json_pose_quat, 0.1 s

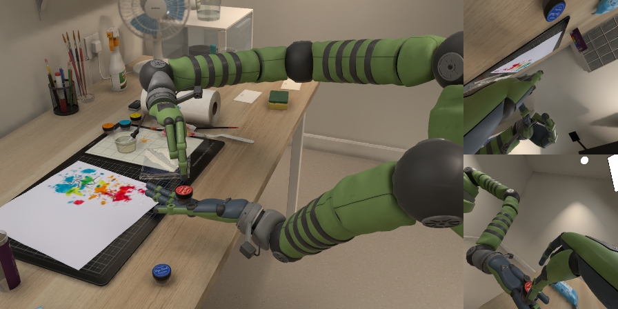R 576 -408 162, 6 58 -81, 23 78 58, 34, tips 16 6 146, 15 77 144, 6 34 80. L 581 -391 190, 39 -41 82, -48 67 56, 31, tips 62 -122 85, 27 -162 112, 4 -174 118. Camera 821 330 646, -37 -78 -50, -90 43 1
{"right": {"position": [0.576, -0.408, 0.162], "rotation": [0.009, -0.120, -0.944, -0.309], "gripper": 0.034, "thumb": [0.016, 0.006, 0.146], "index": [0.015, 0.077, 0.144], "middle": [0.006, 0.034, 0.080]}, "left": {"position": [0.581, -0.391, 0.190], "rotation": [0.906, 0.268, 0.126, 0.303], "gripper": 0.031, "thumb": [0.062, -0.122, 0.085], "index": [0.027, -0.162, 0.112], "middle": [0.004, -0.174, 0.118]}}

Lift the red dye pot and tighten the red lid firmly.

{"right": {"position": [0.576, -0.407, 0.162], "rotation": [-0.001, -0.035, -0.952, -0.305], "thumb": [0.015, 0.005, 0.145], "middle": [0.007, 0.034, 0.080]}, "left": {"thumb": [0.063, -0.122, 0.085], "middle": [0.004, -0.174, 0.119]}}
